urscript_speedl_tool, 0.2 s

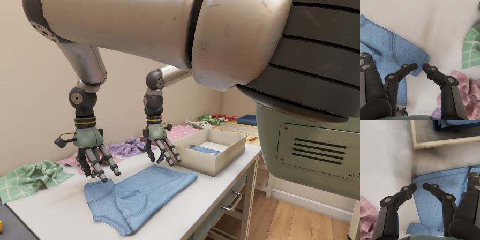R -81 314 757, 7 100 -4, 81 -8 -58, 11, tips 0 -16 144, 23 97 133, 0 13 146, -23 97 134. L -268 298 588, 8 100 -5, -84 9 53, 9, tips 0 14 145, 23 -99 132, 0 -13 146, -23 -100 131. Base. Camera 352, 1 19 98, 100 -5 0

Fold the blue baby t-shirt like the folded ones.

speedl(in_tool([-0.009, 0.005, 0.000, 0.03, -0.03, 0.36]), a=5) # right
rq_move(196) # right
set_thumb([0.000, -0.005, -0.001]) # right
set_index([0.000, 0.000, 0.000]) # right
set_middle([0.000, 0.005, -0.001]) # right
set_ring([0.000, 0.005, -0.001]) # right
speedl(in_tool([-0.004, -0.003, 0.005, -0.05, -0.02, -0.10]), a=5) # left
rq_move(200) # left
set_thumb([0.000, 0.000, 0.000]) # left
set_index([0.000, -0.005, -0.005]) # left
set_middle([0.000, -0.006, -0.004]) # left
set_ring([0.000, 0.000, 0.000]) # left
set_base([0.000, 0.000, 0.00])
